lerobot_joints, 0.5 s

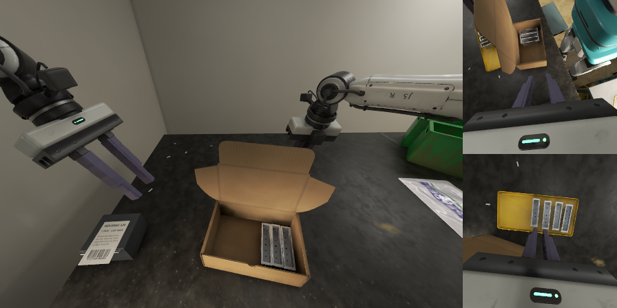R joints 115 38 -115 84 -74 73 40, 572 -220 188, 18 6 -98, 2 -100 -6, 15. L joints 106 65 -84 109 -53 88 -51, 380 193 281, -9 -49 -87, -98 18 0, 34. Torso joints 386. Base. Head 0 37. Camera 157 0 530, 80 0 -60, 0 -100 0
{"right_j1.pos": 114.7, "right_j2.pos": 37.6, "right_j3.pos": -115.1, "right_j4.pos": 83.6, "right_j5.pos": -73.6, "right_j6.pos": 73.1, "right_j7.pos": 40.4, "right_grip.pos": 11, "left_j1.pos": 106.2, "left_j2.pos": 65.1, "left_j3.pos": -84.4, "left_j4.pos": 109.3, "left_j5.pos": -52.7, "left_j6.pos": 88.0, "left_j7.pos": -50.8, "left_grip.pos": 26, "t1.pos": 386.4, "forward.pos": 0.0, "left.pos": 0.0, "turn_left.pos": 0.0, "pan.pos": -0.1, "tilt.pos": 36.7}

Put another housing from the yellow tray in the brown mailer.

{"right_j1.pos": 101.9, "right_j2.pos": 27.5, "right_j3.pos": -117.5, "right_j4.pos": 74.1, "right_j5.pos": -81.1, "right_j6.pos": 58.8, "right_j7.pos": 41.5, "right_grip.pos": 11, "left_j1.pos": 106.2, "left_j2.pos": 65.1, "left_j3.pos": -84.4, "left_j4.pos": 109.3, "left_j5.pos": -52.6, "left_j6.pos": 88.1, "left_j7.pos": -50.8, "left_grip.pos": 26, "t1.pos": 386.2, "forward.pos": 0.1, "left.pos": 0.0, "turn_left.pos": 0.0, "pan.pos": 0.0, "tilt.pos": 36.7}
